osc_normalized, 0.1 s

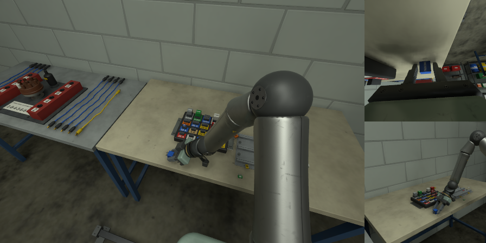R 417 344 14, 7 70 -71, -100 9 0, 40. Base. Camera 10 173 688, 67 20 -71, 28 -96 0

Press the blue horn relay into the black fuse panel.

[0.001, 0.001, -0.003, 0.000, 0.000, 0.000, 0.28, 0.000, 0.000, 0.000]
